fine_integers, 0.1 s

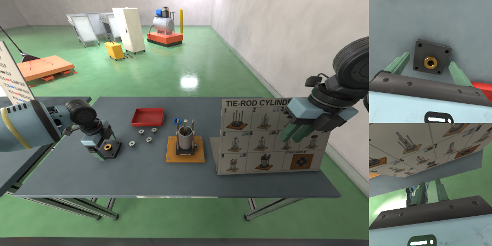R 417 -309 220, 0 1 -100, -7 -100 -1, 26. L 507 350 29, 0 1 -100, 100 0 0, 100. Base. Head 0 45. Camera 191 0 503, 71 0 -71, 0 -100 0
41688,-30933,21973,-31315,1023,-41,2561,50728,35014,2897,-22188,-22185,-67,9984,0,0,0,45,7860

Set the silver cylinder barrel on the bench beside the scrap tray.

41672,-30970,21972,-31314,1025,-46,2561,50800,33367,5888,-22188,-22191,-67,9984,7,-12,-1,48,7861
